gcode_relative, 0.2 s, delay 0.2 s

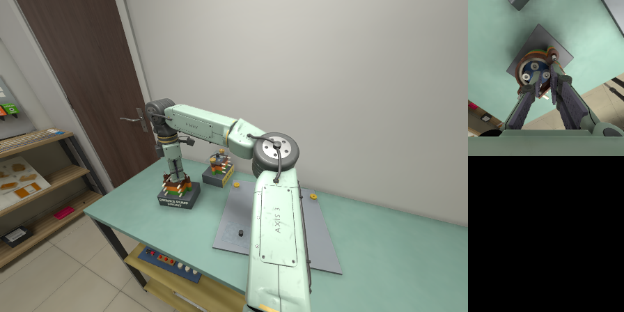R 600 416 939, 0 0 -100, -61 -79 0, 16. Base. Camera 239 34 1314, 79 32 -52, 37 -93 0

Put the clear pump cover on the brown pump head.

G91 G1 X-0.6 Y-1.4 Z16.8 A0.0 B0.0 C0.0 S26.5
